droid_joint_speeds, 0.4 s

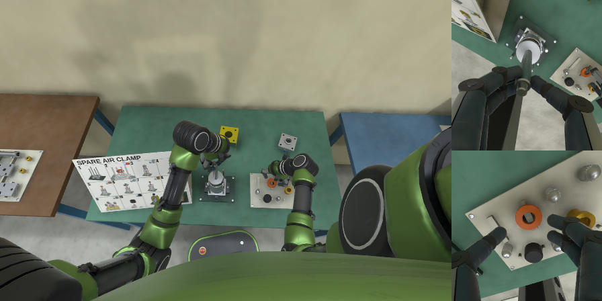R joints 27 -15 96 41 -79 89, 365 -289 73, 0 0 -100, -55 -84 0, 52, tips 0 -35 146, 12 34 147, -12 34 147. L joints -34 1 121 24 -94 146, 391 -31 307, -2 6 -100, 25 -97 -7, 8, tips 0 11 144, 12 -13 146, -12 -14 146. Torso joints 816. Base. Camera 95 -13 1001, 44 -8 -89, -19 -98 0

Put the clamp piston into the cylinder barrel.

[0.00, 0.00, 0.00, 0.00, 0.00, 0.00, 0.59, 0.000, 0.000, 0.000, 0.000, 0.000, 0.000, 0.000, 0.000, 0.000, 0.01, -0.03, -0.04, 0.01, 0.07, -0.04, 1.00, 0.000, 0.000, 0.000, 0.000, 0.000, 0.000, 0.000, 0.000, 0.000, 0.000, 0.000, 0.000, 0.000]
